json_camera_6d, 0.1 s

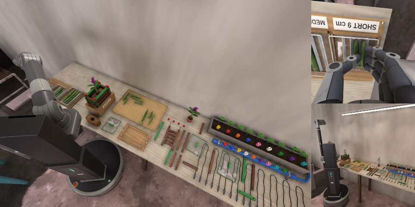R -1121 -182 1380, -6 58 81, -91 -37 19, 9, tips 0 -18 176, 30 12 178, 0 14 178, -30 13 178. Base. Camera 1139, 6 -58 -81
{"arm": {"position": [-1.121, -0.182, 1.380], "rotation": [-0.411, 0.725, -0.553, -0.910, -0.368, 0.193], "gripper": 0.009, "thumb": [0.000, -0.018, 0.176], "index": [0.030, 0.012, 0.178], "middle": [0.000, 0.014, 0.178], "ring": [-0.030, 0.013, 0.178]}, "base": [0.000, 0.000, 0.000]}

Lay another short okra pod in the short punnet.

{"arm": {"position": [-1.120, -0.184, 1.380], "rotation": [-0.411, 0.725, -0.553, -0.910, -0.368, 0.193], "gripper": 0.008, "thumb": [0.000, -0.018, 0.176], "index": [0.030, 0.012, 0.178], "middle": [0.000, 0.014, 0.178], "ring": [-0.030, 0.013, 0.178]}, "base": [0.000, 0.000, -0.001]}
